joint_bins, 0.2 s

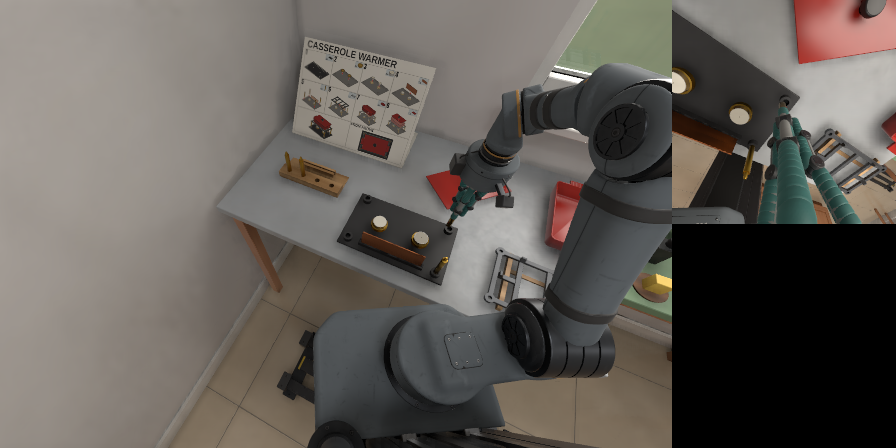R joints 87 -83 22 110 -14 57 -68, 404 -179 908, 0 2 -100, 74 -67 -1, 13. Torso joints 698. Base. Head -4 58. Camera 8 163 1518, 53 -4 -85, -7 -100 0

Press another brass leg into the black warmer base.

130 128 129 131 128 124 128 0 128 128 128 128 128 128
